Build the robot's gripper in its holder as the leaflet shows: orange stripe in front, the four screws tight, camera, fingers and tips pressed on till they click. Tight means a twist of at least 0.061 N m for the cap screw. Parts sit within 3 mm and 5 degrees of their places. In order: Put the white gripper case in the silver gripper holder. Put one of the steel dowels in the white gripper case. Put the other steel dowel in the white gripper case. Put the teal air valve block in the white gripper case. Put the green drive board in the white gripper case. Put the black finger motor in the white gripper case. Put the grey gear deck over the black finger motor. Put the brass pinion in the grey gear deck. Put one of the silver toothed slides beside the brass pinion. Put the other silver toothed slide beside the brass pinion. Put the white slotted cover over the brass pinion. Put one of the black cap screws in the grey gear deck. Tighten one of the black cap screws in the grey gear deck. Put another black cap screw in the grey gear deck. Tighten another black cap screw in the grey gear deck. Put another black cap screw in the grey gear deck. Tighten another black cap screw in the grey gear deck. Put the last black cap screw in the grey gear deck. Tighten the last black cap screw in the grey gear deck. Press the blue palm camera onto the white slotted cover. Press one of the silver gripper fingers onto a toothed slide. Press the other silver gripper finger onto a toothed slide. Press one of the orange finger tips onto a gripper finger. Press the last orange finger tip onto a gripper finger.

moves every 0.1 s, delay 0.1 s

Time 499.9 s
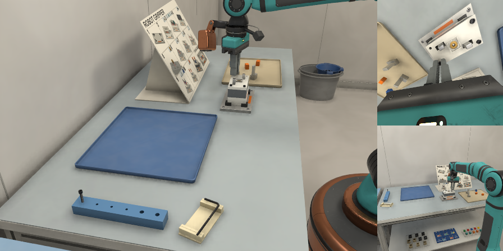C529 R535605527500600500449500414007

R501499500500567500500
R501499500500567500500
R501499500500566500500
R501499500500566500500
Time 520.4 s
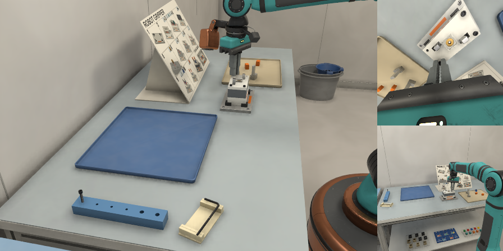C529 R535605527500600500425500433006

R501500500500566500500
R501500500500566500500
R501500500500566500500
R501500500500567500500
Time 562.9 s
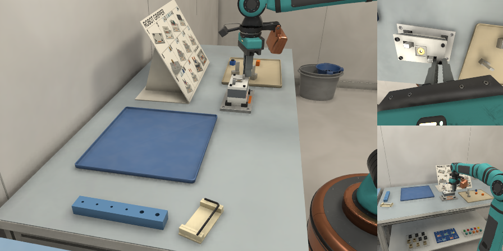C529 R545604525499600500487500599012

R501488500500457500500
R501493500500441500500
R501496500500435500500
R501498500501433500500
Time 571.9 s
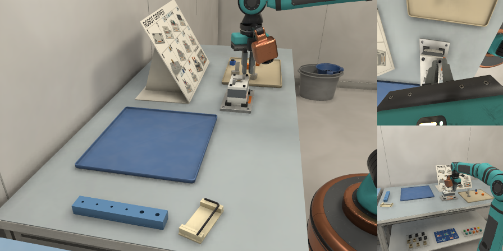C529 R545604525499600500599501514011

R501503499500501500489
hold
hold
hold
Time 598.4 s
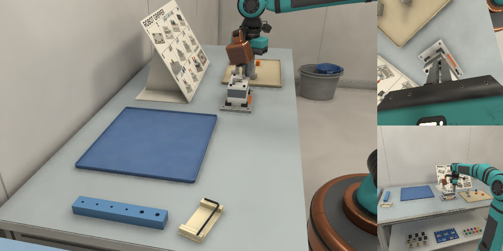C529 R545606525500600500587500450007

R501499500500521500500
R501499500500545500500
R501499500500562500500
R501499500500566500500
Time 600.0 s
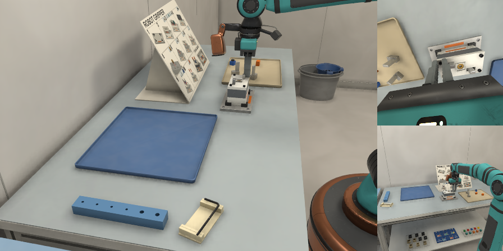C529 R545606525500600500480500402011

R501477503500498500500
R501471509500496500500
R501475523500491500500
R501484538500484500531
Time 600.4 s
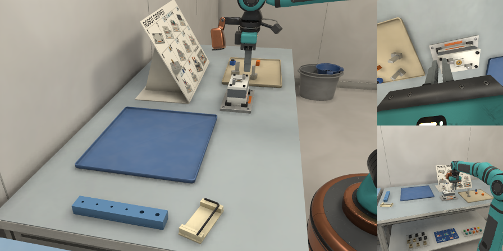C529 R545599526500600500482500402011

R500493557500476500500
R500497572500470500500
R501499582500466500500
R501500586500465500500
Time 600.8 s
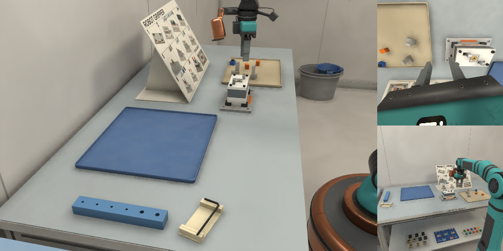C529 R544596543500600500507500400042

R501504587501464500500
R501509587501464500500
R501519586501464500500
R501529583501466500500
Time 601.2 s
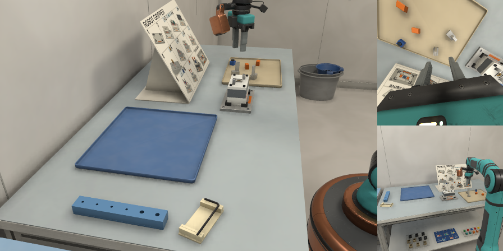C529 R543597573500600499548499412042

R501536572501470500500
R501537558501476500500
R501530538501484500500
R500521521501491500500
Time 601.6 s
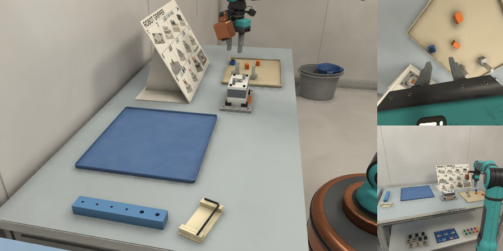C529 R542608600500600499577500436042

R500510508
hold
hold
hold
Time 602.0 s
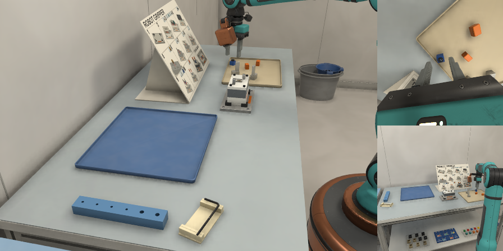C529 R542614605500600500582500443042

hold
hold
R500499498
hold
R500499498
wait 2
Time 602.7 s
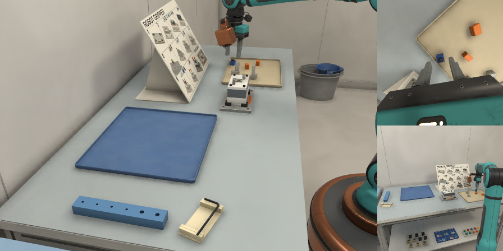C529 R542614605500600500582500442042

R500502498500499500500
R500506498
R500512498500498500500
R500515498
R500515498
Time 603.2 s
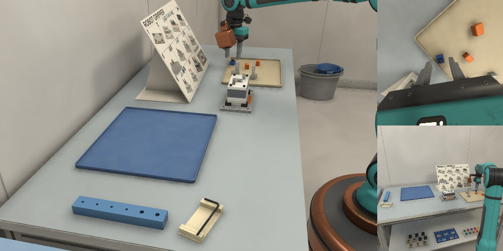C529 R542617605500600500583500444042

R500511499
R501505499
R501501499501500500460
R501499499501500500460
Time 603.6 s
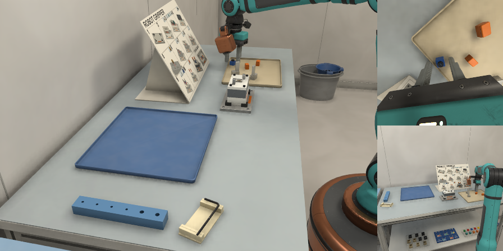C529 R542621605500600500583500444042

R500499499500500500472
hold
hold
hold
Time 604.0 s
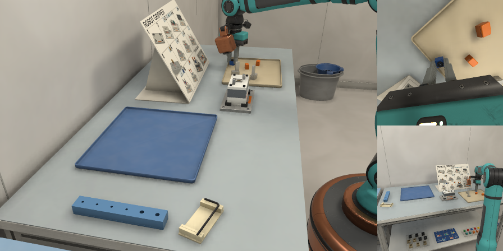C529 R542621605500600500583500444019

R501493499
R501486498
R500471493
R499459484501498500500
R498447468501496500500
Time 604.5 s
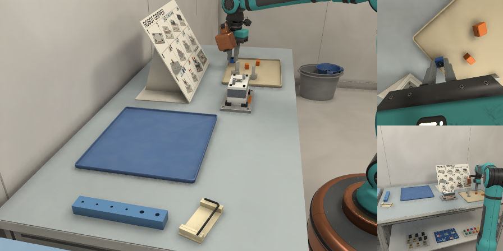C529 R542617604500600500583500444019

R497442451500494500500
R496447435500492500500
R495459424499491500500
R494475417500490500500
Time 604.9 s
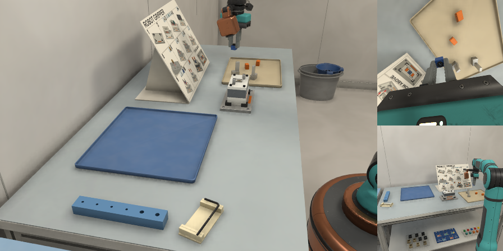C529 R541599590500600501586500449019

R494486415499490500500
R494495415499490500500
R494498415499490500500
R494500415499490500500
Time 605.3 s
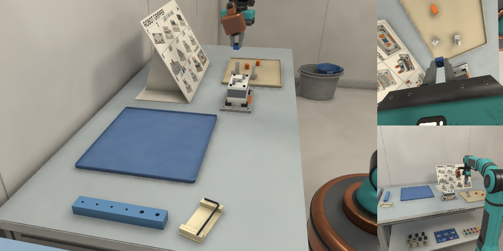C529 R540592561500600501592500460019

R494500416499490500500
R494501420499490500500
R495501427499491501500
R496507441499493501500
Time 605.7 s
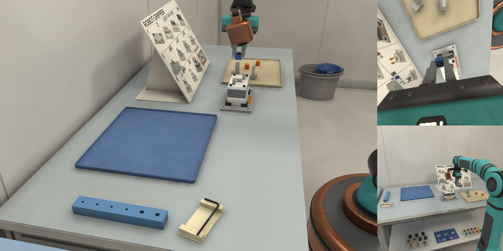C529 R539592532500600501596500471019

R498512457499495500500
R499516476499497500500
R500514489
R501509497
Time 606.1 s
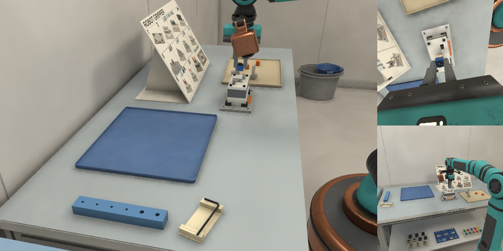C529 R538596515500600501598500478019

hold
hold
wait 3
R501499501
hold
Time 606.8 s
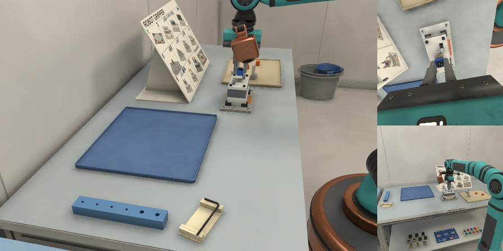C529 R538598514500600501598500479019

hold
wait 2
R501501501
R500503501500501500500
R500505500
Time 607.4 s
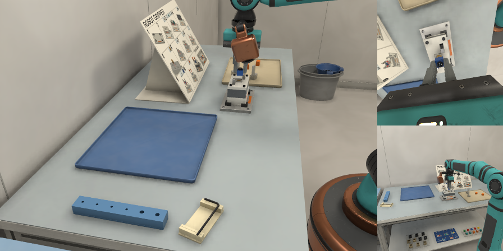C529 R538599514500600501598500479019

R500505500500502500500
R500505500
R500505500500502500500
R500506500
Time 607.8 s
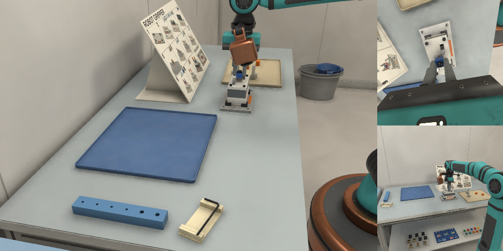C529 R537601514500600501597500477019

R501505500
R501505500
R501504500
R501504500
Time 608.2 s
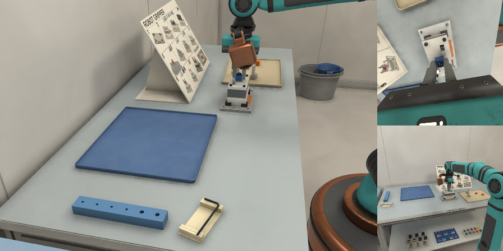C529 R537603514500600501597500476019

R501504500
R501504500
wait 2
R501501500
R501499500
R501497500
R501496500
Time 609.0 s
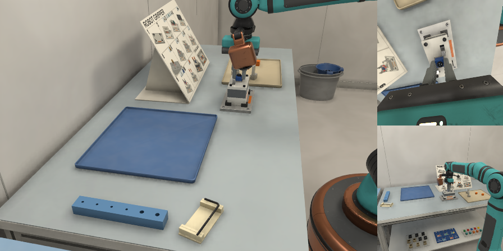C529 R537603514500600500597500476019

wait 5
R501497500
R501498500500500500514
R501499500500500500509
hold
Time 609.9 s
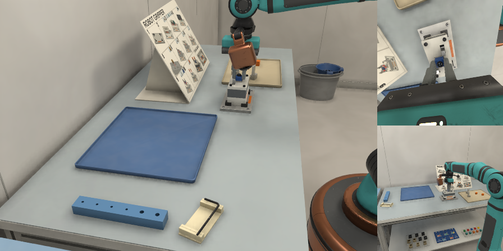C529 R537603514500600501597500476029

R501500501
R501498501
R502493500
R502487500
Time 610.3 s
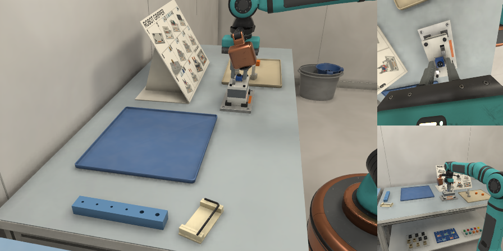C529 R537603514500600501597500476028

R503479503500504500500
R505475508500509500500
R509479518500519500500
R514487527500530500523
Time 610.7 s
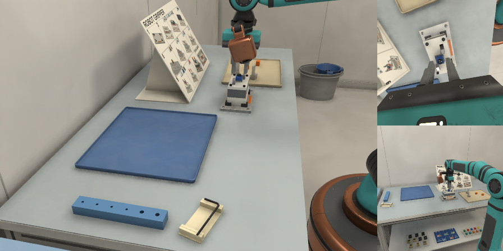C529 R538598515500600500596500472028

R518495537500542500500
R521498544500551500500
R524499549500555500500
R525498551500557500500
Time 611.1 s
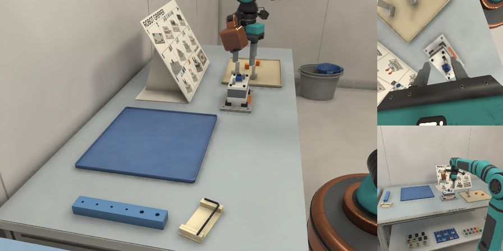C529 R542595525501600500579500439051

R525499551501557500500
R524500550501557500500
R524505549501556500500
R523511547501554500500
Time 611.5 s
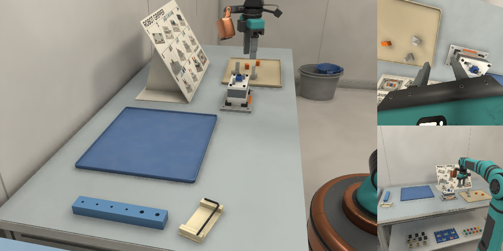C529 R550595545500600499514499401051

R520520541501546500500
R516525533501537500500
R511524521501524499500
R507518512501513499500
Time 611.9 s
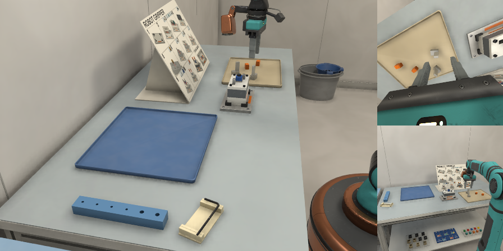C529 R556599559500600499461499408051

R503510504501505500500
hold
hold
hold
